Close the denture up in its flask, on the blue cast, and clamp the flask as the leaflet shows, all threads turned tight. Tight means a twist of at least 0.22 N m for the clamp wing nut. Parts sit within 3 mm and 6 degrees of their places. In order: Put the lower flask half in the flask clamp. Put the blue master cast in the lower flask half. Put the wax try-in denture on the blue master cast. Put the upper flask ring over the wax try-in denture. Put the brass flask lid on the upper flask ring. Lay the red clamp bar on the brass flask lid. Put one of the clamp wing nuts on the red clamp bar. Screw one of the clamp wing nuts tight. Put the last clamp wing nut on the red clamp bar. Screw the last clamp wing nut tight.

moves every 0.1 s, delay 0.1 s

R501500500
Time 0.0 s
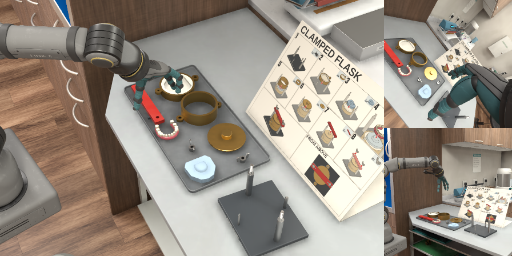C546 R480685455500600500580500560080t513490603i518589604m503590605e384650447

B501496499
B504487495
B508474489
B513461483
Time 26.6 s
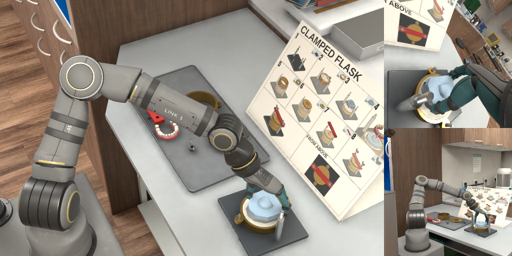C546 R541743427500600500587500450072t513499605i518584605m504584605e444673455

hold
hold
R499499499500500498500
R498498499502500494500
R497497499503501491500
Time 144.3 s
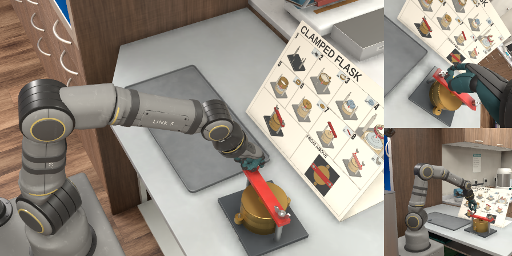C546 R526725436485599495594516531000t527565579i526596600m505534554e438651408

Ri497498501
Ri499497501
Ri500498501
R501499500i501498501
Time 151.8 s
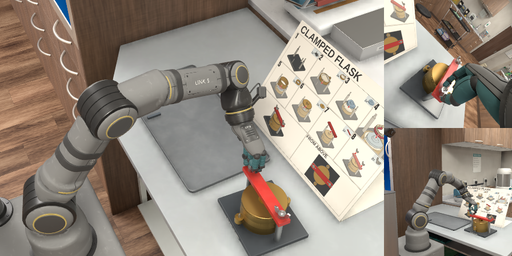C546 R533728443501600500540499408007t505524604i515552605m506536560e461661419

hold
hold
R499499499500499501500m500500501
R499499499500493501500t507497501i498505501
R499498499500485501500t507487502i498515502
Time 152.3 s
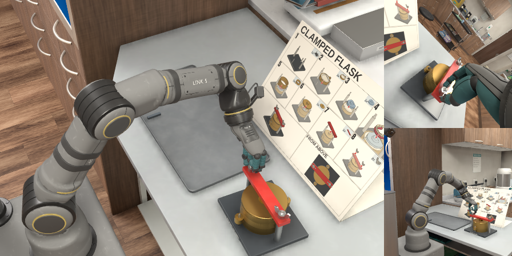C546 R533728443502600500542499409007t505524604i515552605m506536560e460660418

R499497499500479501500t506477501i498526501m500500501
R499497500500477500500t506476500i499526500m500500501
R500496501500477500500t504481499i500517499
R500494500500479500500t501491499
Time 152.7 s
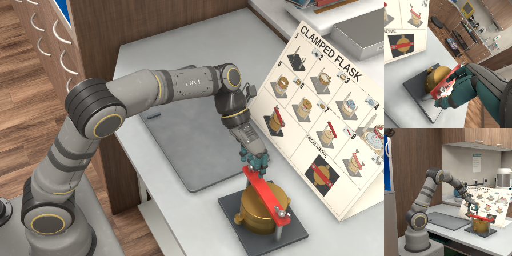C546 R533728443501600500558499419036t511506605i513574606m506536562e456658416

R500490500500484500500
R500486499500489500500
R500481500501494500500
R500476500t500501500
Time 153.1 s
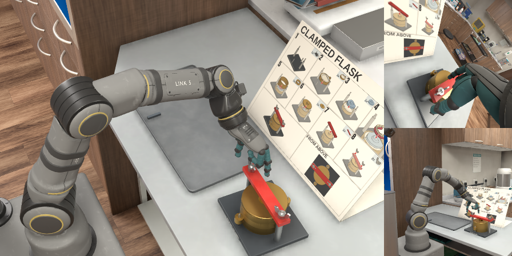C546 R533725443501600500573499432049t512497604i513581606m506536562e451655414

R497469498
R493463496
R485460492
R477462488
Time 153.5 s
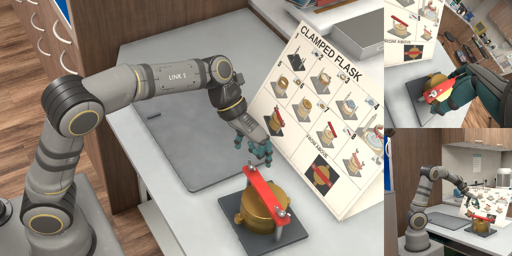C546 R532716442502600501575499433048t513498604i513581606m506536562e447654414

R471468484
R468475482
R470482484499500501500
R475488487
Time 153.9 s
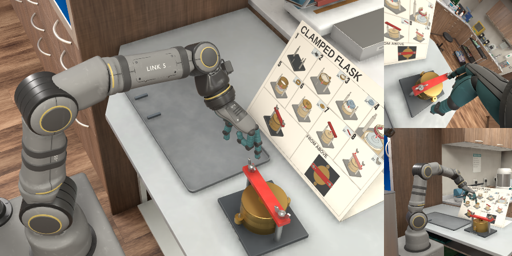C546 R524706438502600501575499434048t513498604i513581606m506536562e435651412

R484493491
hold
hold
hold
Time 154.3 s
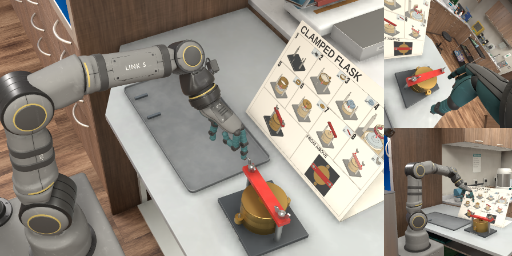C546 R517703435501600500575499434048t513498604i513581606m506536562e427650412

hold
hold
hold
hold
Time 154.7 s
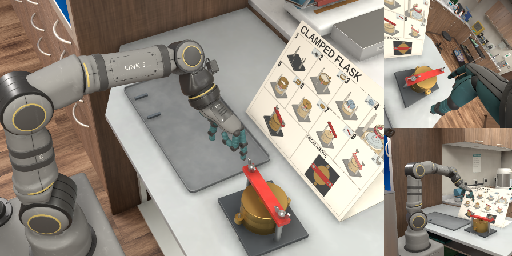C546 R517702435501600500575499434048t513498604i513581606m506536562e427650412

hold
hold
hold
hold
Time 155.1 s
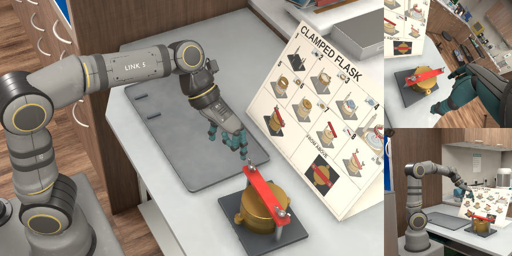C546 R517702435501600500575499434048t513498604i513581606m506536562e427650412

done
